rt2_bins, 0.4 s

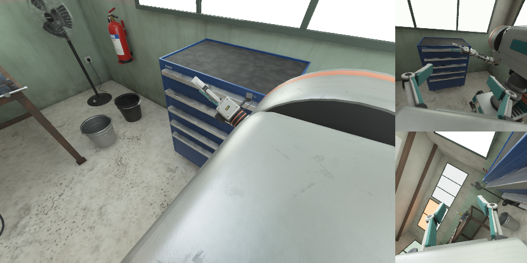R 452 -506 177, 96 -10 28, 14 -66 -74, 91. L 531 91 303, -28 -93 -24, -94 32 -11, 144. Camera 127 -64 494, 42 -55 -72, -79 -61 0

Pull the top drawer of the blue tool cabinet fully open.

0 129 127 120 139 125 117 115 128 128 128 128 128 128 0
